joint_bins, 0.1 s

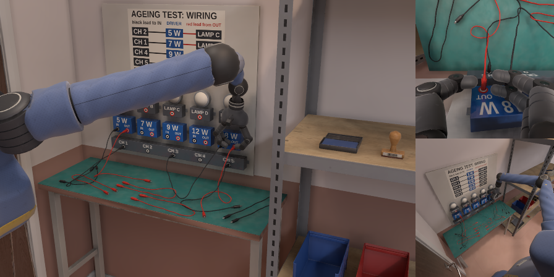R joints 114 51 -122 79 -70 20 28, 883 -518 205, 10 13 -99, -1 99 13, 24, tips 0 -24 159, 15 23 160, -15 22 160. Torso joints 686. Base. Camera -706 -1167 817, 86 41 -32, 43 -90 0

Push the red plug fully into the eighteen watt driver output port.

127 128 128 129 129 127 128 41 128 128 128 128 128 128 128 128 128 128 128 128 128
